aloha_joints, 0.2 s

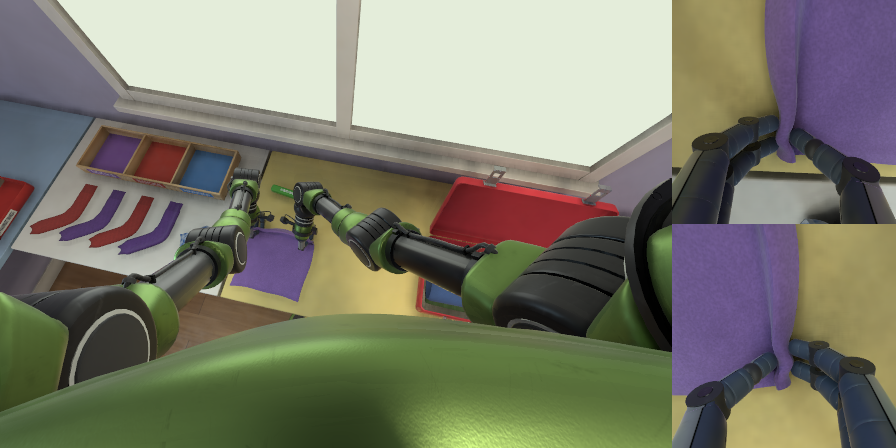R joints -33 28 31 34 -86 45, 415 70 18, -3 2 -100, 92 -39 -3, 11, tips 0 -15 145, 12 13 147, -12 13 147. L joints 0 24 37 -12 -102 -17, 477 249 18, -3 1 -100, -95 31 3, 9, tips 0 14 145, 12 -13 147, -12 -11 148. Torso joints 762. Base. Head -6 69. Camera 89 -5 1001, 36 -4 -93, -10 -100 0
[0.008, 0.421, 0.650, -0.217, -1.772, -0.289, 0.07, 0.000, 0.014, 0.145, 0.012, -0.013, 0.147, -0.012, -0.011, 0.148, -0.570, 0.488, 0.533, 0.586, -1.502, 0.779, 0.09, 0.000, -0.015, 0.145, 0.012, 0.013, 0.147, -0.012, 0.013, 0.147, 0.762, 0.000, 0.000, 0.000, -0.098, 1.201]

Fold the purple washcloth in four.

[0.010, 0.417, 0.651, -0.216, -1.768, -0.289, 0.00, 0.000, 0.009, 0.145, 0.012, -0.007, 0.147, -0.012, -0.004, 0.147, -0.573, 0.490, 0.523, 0.588, -1.494, 0.778, 0.00, 0.000, -0.011, 0.146, 0.012, 0.007, 0.147, -0.012, 0.008, 0.147, 0.761, 0.000, 0.000, 0.000, -0.096, 1.200]
